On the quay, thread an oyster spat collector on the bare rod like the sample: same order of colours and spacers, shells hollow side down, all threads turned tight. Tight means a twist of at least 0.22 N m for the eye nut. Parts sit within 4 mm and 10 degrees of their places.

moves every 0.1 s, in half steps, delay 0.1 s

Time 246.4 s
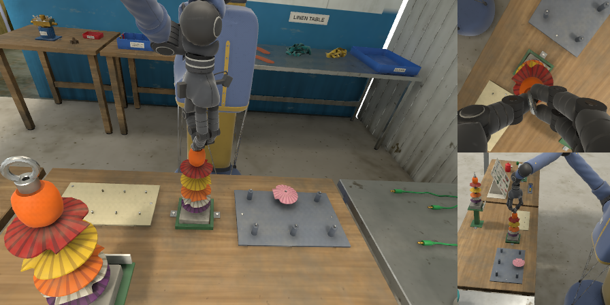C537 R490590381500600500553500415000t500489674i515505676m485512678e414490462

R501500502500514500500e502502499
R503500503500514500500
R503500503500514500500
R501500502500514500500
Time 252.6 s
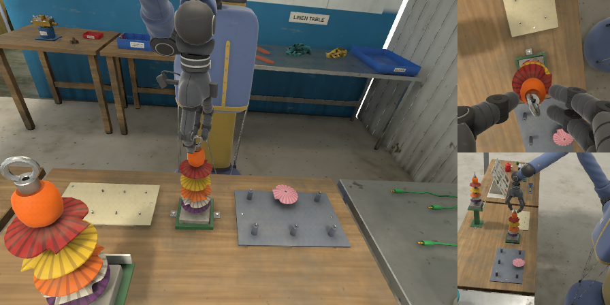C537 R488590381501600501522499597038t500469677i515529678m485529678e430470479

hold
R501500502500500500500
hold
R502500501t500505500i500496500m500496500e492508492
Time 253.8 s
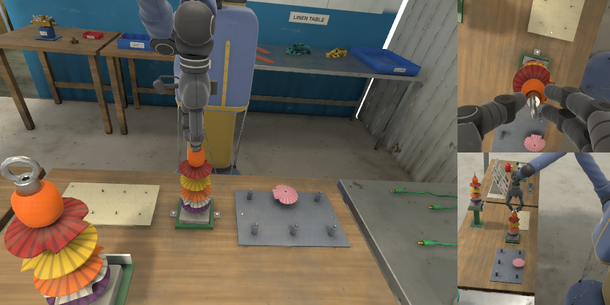C537 R488590381501600501482500598021t500479676i515522678m485522678e426473476

R501500502t500505500i500496500m500496500
Rt500505500i500496500m500496500
Rt500505500m500496500
R503500503498506499500t500505500i500496500m500496500e494506492
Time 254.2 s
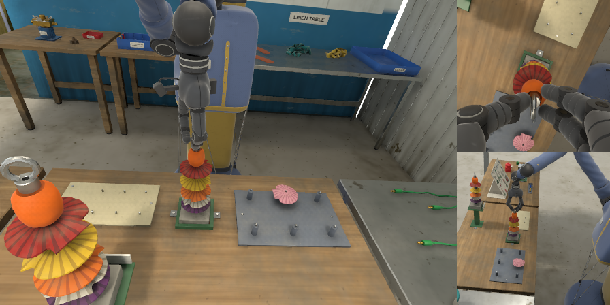C537 R488590381501600501467500594009t500485676i515518678m485517678e425474475

R503500503498518499500t500499500i500496500m500496500e480518482
R501502504500530500500m500496501e472528472
R501502504502534501500i500496500m500501500e471534468
R503500503499534502500i500496501e473534468
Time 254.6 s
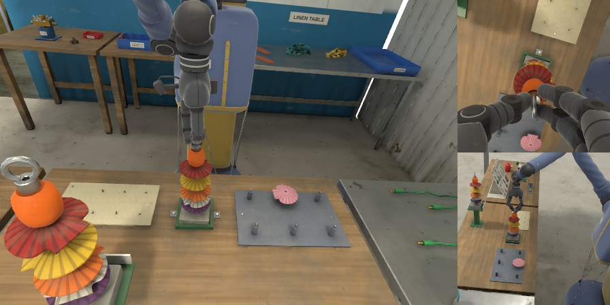C537 R488590381501600500479500598005t500486677i515513678m485514679e421477472

R503502503499534502500m500500499e475536469
R503500503500534500500i500495500e477536469
R501500502502534501500t500509496i500495497m500491497e482534475
R503502505502532501500t500518492i500489494m500484494
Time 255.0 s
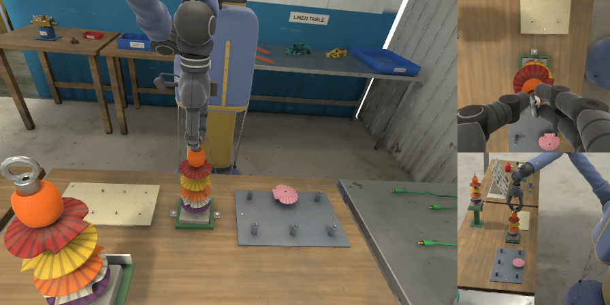C537 R488590381501600500504500600007t500484677i515509679m485518679e415484466

R503500505500528500500t500526487i500484491m500476490
R503500503499522502500i500487493
R501500502i500489495m500475489
R503500503500504500500i500490496m500474489
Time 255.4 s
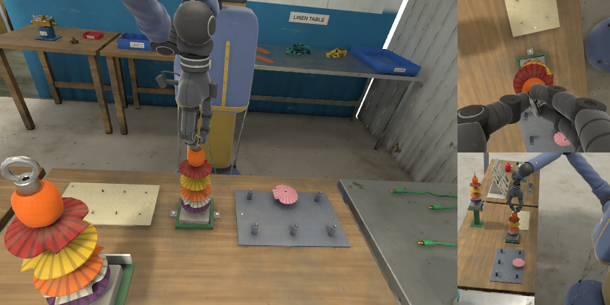C537 R488591381501600500524500597003t500486676i515504675m485519679e413487464

R501500502500498500500
hold
hold
hold
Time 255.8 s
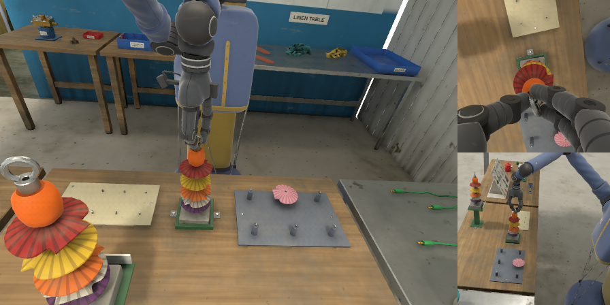C537 R488591381500600500523500597003t500486676i515504676m485519679e413487464

hold
Rt500512495i500495498m500486495
Rt500499500i500499500m500499500
Rt500499500i500501500m500501500
R501500502t500498500i500503500m500503500
Rt500498499i500505500m500504499
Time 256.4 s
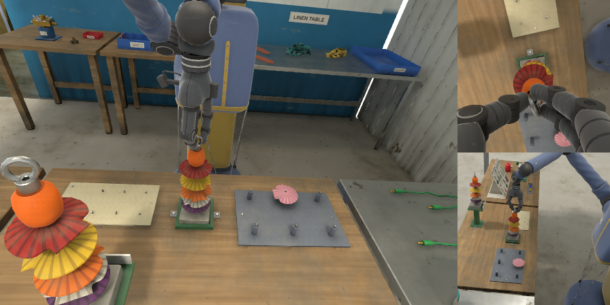C537 R488591381500600500523500597007t500483677i515504676m485520680e413487464

Rt500493499i500514501m500507499
Rt500483499i500522502m500513499
Rt500475499i500528502m500519499
Rt500481500i500524501m500515499
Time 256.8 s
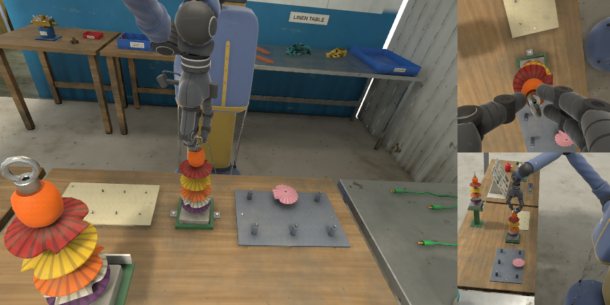C537 R488591381500600500524500597023t500476676i515516677m485527679e413487464

Rt500490500m500508499
hold
hold
hold
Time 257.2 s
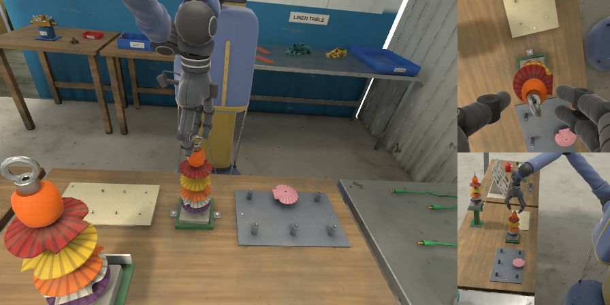C537 R488591381500600500524500597060t500458676i515539678m485540678e413487464

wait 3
R501492502
R501480502
R501466502
R501454502
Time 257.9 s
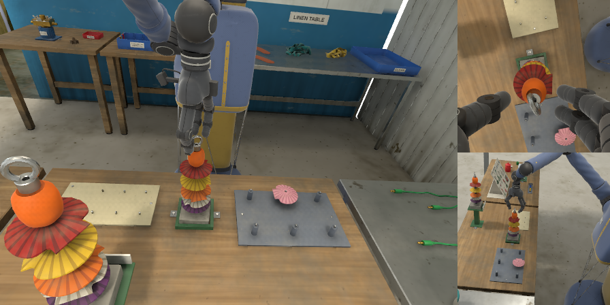C537 R488589381500600500524500597060t500458676i515540678m485540678e414486465

R502442509496500499500
R500430516490500497500
R492438529483500495500
R489456541473500493500e415476550
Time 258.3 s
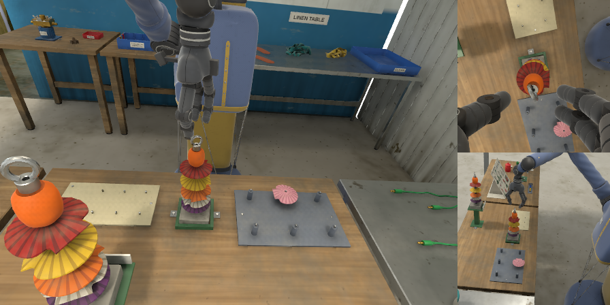C537 R488577382501600497524503597060t500458676i515540678m485540678e412481470

R490476547469500492500e398486552
R491488551467500491500e395496547
R490494553468500490500e399502546
R490498555468500490500
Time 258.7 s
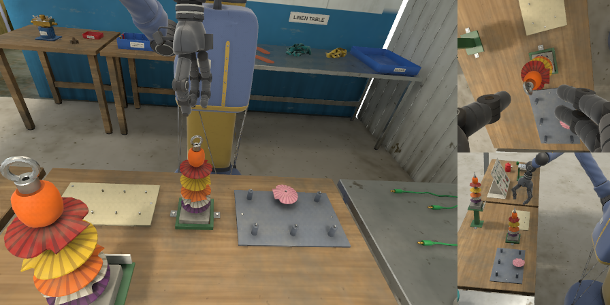C537 R485570391506597475525523594060t500458676i515540678m485540678e393477481

R487496557468500490500
R487498557468500490500
R488498553473500491500
R490498545483500495500e460502533
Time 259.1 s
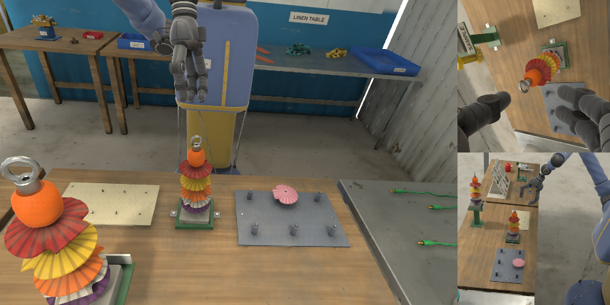C537 R482569402513587452528544586060t500458676i515540678m485540678e374479491

R496498532492500498500e477496525
R500500516498498499500
hold
hold
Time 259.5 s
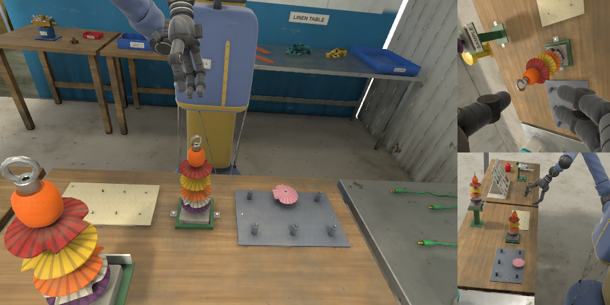C537 R481568408516582444529550582060t500458676i515540678m485540678e368478496

hold
hold
hold
hold
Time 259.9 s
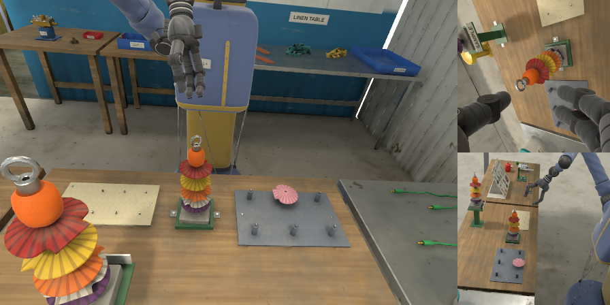C537 R480568408516582445528550582060t500458676i515540678m485540678e368479496

hold
hold
hold
hold
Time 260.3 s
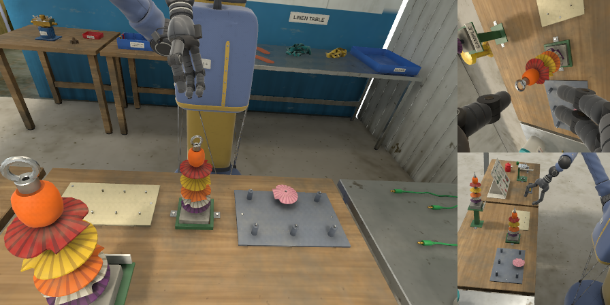C537 R480568408516582445528550582060t500458676i515540678m485540678e368479496

done
